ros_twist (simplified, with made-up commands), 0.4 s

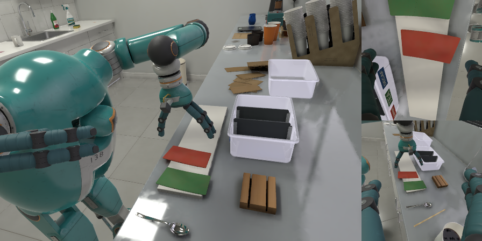R 309 -274 293, 40 87 -29, 91 -34 25, 126, tips 0 -75 146, 12 74 147, -12 74 147. L 394 50 100, 18 0 -98, -98 7 -18, 126, tips 0 79 143, 12 -77 145, -12 -78 145. Base. Camera 575 -499 482, -28 81 -51, 96 29 -8

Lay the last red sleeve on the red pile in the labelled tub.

right_twist: {linear: {x: 0.000, y: 0.000, z: 0.000}, angular: {x: 0.00, y: 0.00, z: 0.00}}
right_gripper: {position: 0.126}
right_thumb: {thumb_x: 0.000, thumb_y: 0.000, thumb_z: 0.000}
right_index: {index_x: 0.000, index_y: 0.000, index_z: 0.000}
right_middle: {middle_x: 0.000, middle_y: 0.000, middle_z: 0.000}
left_twist: {linear: {x: -0.002, y: 0.003, z: -0.037}, angular: {x: -0.01, y: 0.02, z: -0.02}}
left_gripper: {position: 0.126}
left_thumb: {thumb_x: 0.000, thumb_y: 0.000, thumb_z: 0.000}
left_index: {index_x: 0.000, index_y: 0.000, index_z: 0.000}
left_middle: {middle_x: 0.000, middle_y: 0.000, middle_z: 0.000}
cmd_vel: {linear: {x: 0.000, y: 0.000}, angular: {z: 0.000}}
